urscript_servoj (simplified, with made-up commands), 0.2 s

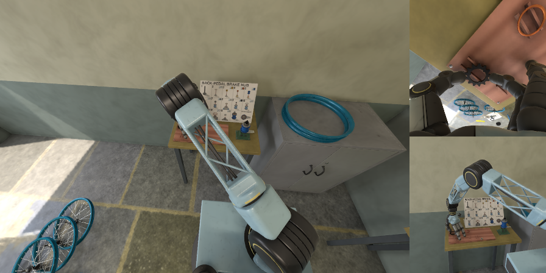R joints -46 62 -23 74 28 50 155, 748 444 15, 0 1 -100, -76 -66 0, 47, tips 0 -36 159, 30 107 170, 0 34 162, -30 108 170. Torso joints 553. Camera 15 210 867, 60 5 -79, 8 -100 0
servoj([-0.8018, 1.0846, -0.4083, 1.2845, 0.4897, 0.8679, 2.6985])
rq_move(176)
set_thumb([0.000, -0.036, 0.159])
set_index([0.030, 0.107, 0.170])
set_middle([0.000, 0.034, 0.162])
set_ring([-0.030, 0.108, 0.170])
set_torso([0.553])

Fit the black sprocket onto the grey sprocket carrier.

servoj([-0.7971, 1.0547, -0.4114, 1.3161, 0.4866, 0.8655, 2.6832])
rq_move(201)
set_thumb([0.000, -0.034, 0.158])
set_index([0.030, 0.104, 0.172])
set_middle([0.000, 0.029, 0.161])
set_ring([-0.030, 0.107, 0.171])
